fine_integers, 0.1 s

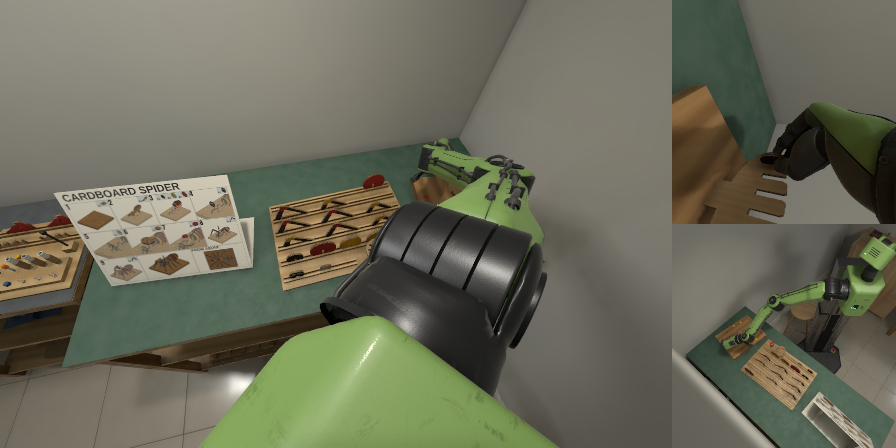R 190 -817 119, -53 -54 -66, 69 -72 4, 2, tips 15 38 124, 24 54 125, 6 55 125, -10 43 56. Base. Head -52 58. Camera 92 -55 770, 33 -42 -85, -79 -62 0
18959,-81675,11926,24079,9346,-10693,152,1538,3752,12401,2427,5352,12528,560,5457,12532,-1011,4307,5579,0,0,0,-9075,10110

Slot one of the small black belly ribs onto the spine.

18958,-81707,10597,24059,9329,-10705,0,1807,4843,12030,2242,4660,12251,538,5037,12327,-1010,4315,5581,4,0,1,-9064,10115
